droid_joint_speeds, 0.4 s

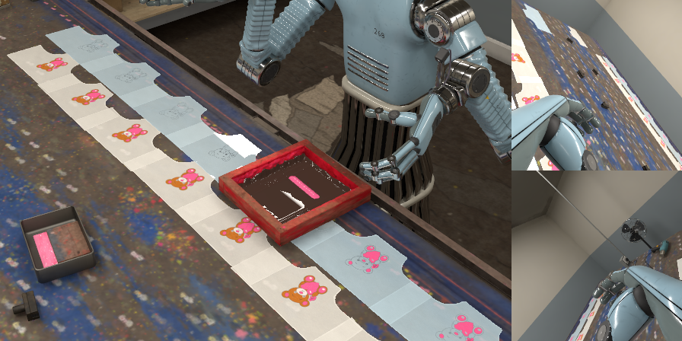R joints 50 11 -3 133 -33 -98 102, 574 -213 459, 93 36 -8, 36 -93 -1, 108, tips 16 23 126, 25 155 127, 7 155 127, -11 156 122, -28 156 103. L joints 1 46 41 136 57 -75 106, 470 360 323, 62 -77 -18, -69 -63 35, 108, tips 16 -23 126, 25 -155 127, 7 -155 127, -11 -156 122, -28 -156 103. Torso joints 382. Camera 1348 1129 1139, -48 -63 -61, -79 62 -1

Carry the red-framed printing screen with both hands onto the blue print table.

[-0.15, 0.06, -0.04, 0.11, 0.16, 0.17, -0.07, 0.12, 0.000, 0.026, 0.005, 0.000, -0.030, 0.000, 0.000, -0.030, 0.000, 0.000, -0.030, 0.000, 0.000, -0.023, 0.008, -0.10, -0.17, -0.07, 0.02, -0.08, 0.29, -0.34, 0.12, 0.000, -0.026, 0.005, 0.000, 0.030, 0.000, 0.000, 0.030, 0.000, 0.000, 0.030, 0.000, 0.000, 0.023, 0.008, 0.000]
